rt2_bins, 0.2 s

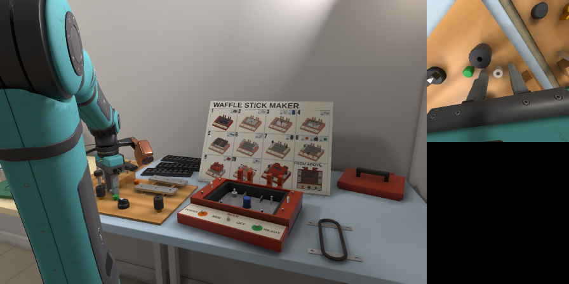R 404 141 15, 0 0 -100, 61 79 0, 38. Camera -349 -310 368, 96 14 -24, 14 -99 -2

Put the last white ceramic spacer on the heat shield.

0 128 128 128 128 128 128 255
